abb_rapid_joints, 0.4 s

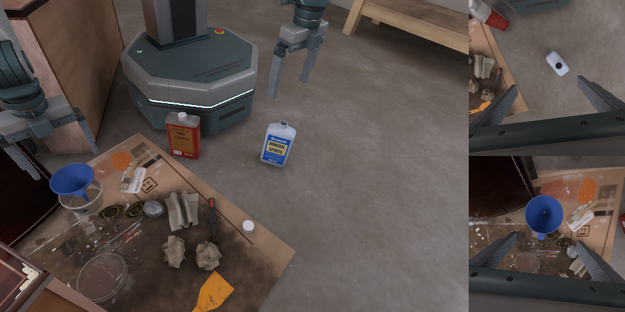R joints -11 46 -12 73 51 -59 -6, 317 -596 239, 0 1 -100, 0 100 1, 128. L joints 22 -4 -38 80 10 -99 39, 521 -18 371, 0 0 -100, 0 100 0, 128. Torso joints 479. Camera 880 -560 748, -47 47 -74, 64 77 8
T_ROB_R: MoveAbsJ [-11.0,46.3,-11.8,72.5,50.6,-58.8,-5.8], vmax, fine, tool0;
T_ROB_R: g_MoveTo 128.0;
T_ROB_L: MoveAbsJ [22.0,-4.1,-38.0,79.5,10.4,-99.3,38.7], vmax, fine, tool0;
T_ROB_L: g_MoveTo 128.0;
Set_torso [478.9];

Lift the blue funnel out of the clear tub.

T_ROB_R: MoveAbsJ [-10.9,43.0,-12.5,61.6,52.2,-50.8,-13.8], vmax, fine, tool0;
T_ROB_L: MoveAbsJ [22.0,-4.1,-38.0,79.5,10.4,-99.2,38.7], vmax, fine, tool0;
